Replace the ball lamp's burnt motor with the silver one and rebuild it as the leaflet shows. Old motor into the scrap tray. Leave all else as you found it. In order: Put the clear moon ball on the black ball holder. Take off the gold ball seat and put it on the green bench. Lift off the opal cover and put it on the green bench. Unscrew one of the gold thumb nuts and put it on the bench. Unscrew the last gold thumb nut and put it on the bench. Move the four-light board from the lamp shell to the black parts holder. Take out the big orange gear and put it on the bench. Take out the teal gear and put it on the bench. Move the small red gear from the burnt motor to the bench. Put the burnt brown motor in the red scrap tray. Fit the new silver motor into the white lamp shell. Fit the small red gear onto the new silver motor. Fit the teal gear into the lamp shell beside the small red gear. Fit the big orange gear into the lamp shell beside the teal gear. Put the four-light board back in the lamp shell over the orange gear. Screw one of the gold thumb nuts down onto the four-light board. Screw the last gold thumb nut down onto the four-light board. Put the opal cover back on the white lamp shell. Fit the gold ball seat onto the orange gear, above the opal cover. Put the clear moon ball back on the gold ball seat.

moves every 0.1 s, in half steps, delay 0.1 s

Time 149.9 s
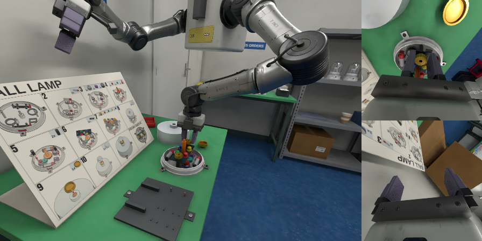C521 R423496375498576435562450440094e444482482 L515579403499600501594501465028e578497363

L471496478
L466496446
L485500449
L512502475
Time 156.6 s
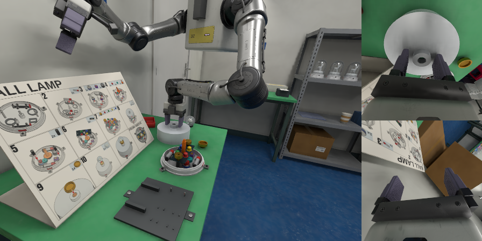C521 R424496375498576435562450440094e444482481 L498579439500600500594500466056e554520381

L500502500500500500460
hold
L500500500500500500460
L500500500500500500460
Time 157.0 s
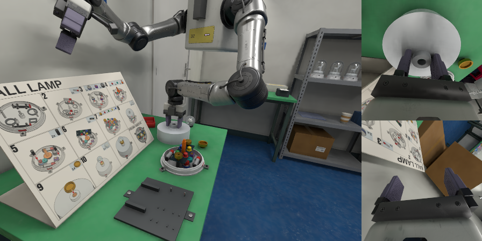C521 R424496375498576435562450440094e444482481 L498580439500600500594500466041e554520381

hold
hold
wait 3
L500486500
L500470500
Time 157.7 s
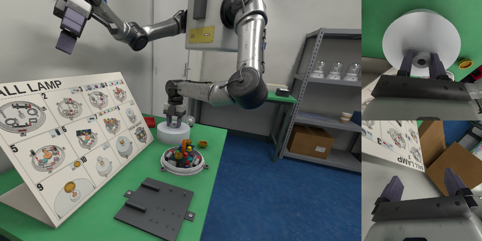C521 R424496375498576435562450440094e444482481 L498580439500600500594500466039e554521381

L498450498
L500438496e493478480
L505434480e500468470
L509438457
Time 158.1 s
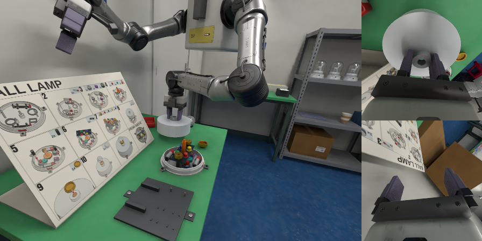C521 R424496375498576435562450440094e444482481 L498568438500600500594500466039e553518378

L514450433
L517462417
L520468409
L520470409
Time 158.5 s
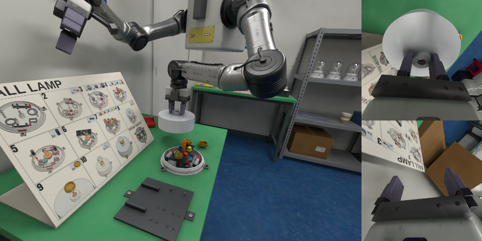C521 R424496375498576435562450440094e444482481 L501559426500600500594500466039e559508369

L518470411
L518470411e554430464
L520470409
L518476409
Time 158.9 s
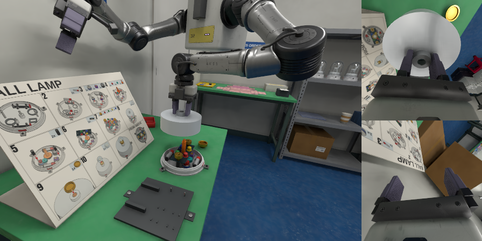C521 R424496375498576435562450440094e444482481 L506552404500600500594500466039e572494361

L517504421
L514536435
L508564463
L503574488
